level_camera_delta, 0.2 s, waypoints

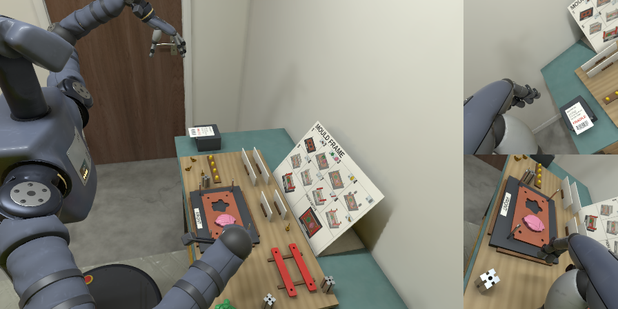R 40 709 460, 1 100 0, 10 0 99, 78, tips 15 0 124, 24 94 126, 6 94 125, -10 41 66, -21 39 60. L -216 397 1099, 0 100 0, -97 0 -24, 96, tips 15 12 123, 21 -106 124, 4 -106 125, -13 -107 122, -28 -104 102. Base. Camera 847, 4 62 79, 100 -7 0

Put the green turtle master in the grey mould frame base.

R500500450500469501501t500500501i500500499m500500500r500500500l500500500 L500500501500500500500 B500500500
